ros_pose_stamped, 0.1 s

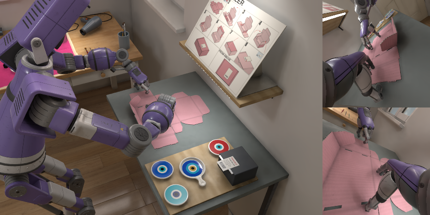R 572 -20 815, 3 2 -100, 57 82 4, 96, tips 14 -11 123, 21 103 125, 4 101 126, -12 103 122. L 550 221 812, 21 -8 -97, -30 94 -14, 35, tips 15 -12 111, 15 -81 112, 6 -43 75, -10 -40 66. Base. Camera 45 -1029 1891, 33 67 -66, 90 -44 0
right_pose: {position: {x: 0.5722, y: -0.0203, z: 0.8153}, orientation: {x: 0.302, y: 0.953, z: 0.016, w: 0.012}}
right_gripper: {position: 0.0960}
right_thumb: {thumb_x: 0.0141, thumb_y: -0.0111, thumb_z: 0.1228}
right_index: {index_x: 0.0208, index_y: 0.1030, index_z: 0.1251}
right_middle: {middle_x: 0.0040, middle_y: 0.1007, middle_z: 0.1255}
right_ring: {ring_x: -0.0123, ring_y: 0.1030, ring_z: 0.1217}
left_pose: {position: {x: 0.5498, y: 0.2208, z: 0.8116}, orientation: {x: -0.161, y: 0.981, z: -0.057, w: 0.097}}
left_gripper: {position: 0.0350}
left_thumb: {thumb_x: 0.0150, thumb_y: -0.0121, thumb_z: 0.1111}
left_index: {index_x: 0.0153, index_y: -0.0810, index_z: 0.1120}
left_middle: {middle_x: 0.0064, middle_y: -0.0432, middle_z: 0.0747}
left_ring: {ring_x: -0.0098, ring_y: -0.0405, ring_z: 0.0660}
base: {forward: 0.0000, left: 0.0000, turn_left: 0.000}

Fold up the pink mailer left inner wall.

right_pose: {position: {x: 0.5685, y: -0.0229, z: 0.7973}, orientation: {x: 0.301, y: 0.954, z: -0.001, w: 0.001}}
right_gripper: {position: 0.0834}
right_thumb: {thumb_x: 0.0118, thumb_y: -0.0040, thumb_z: 0.1237}
right_index: {index_x: 0.0206, index_y: 0.1022, index_z: 0.1251}
right_middle: {middle_x: 0.0043, middle_y: 0.0858, middle_z: 0.1266}
right_ring: {ring_x: -0.0123, ring_y: 0.1029, ring_z: 0.1216}
left_pose: {position: {x: 0.5510, y: 0.2171, z: 0.8042}, orientation: {x: -0.161, y: 0.981, z: -0.056, w: 0.096}}
left_gripper: {position: 0.0351}
left_thumb: {thumb_x: 0.0150, thumb_y: -0.0117, thumb_z: 0.1111}
left_middle: {middle_x: 0.0064, middle_y: -0.0432, middle_z: 0.0748}
left_ring: {ring_x: -0.0098, ring_y: -0.0406, ring_z: 0.0661}
base: {forward: -0.0001, left: 0.0002, turn_left: 0.000}
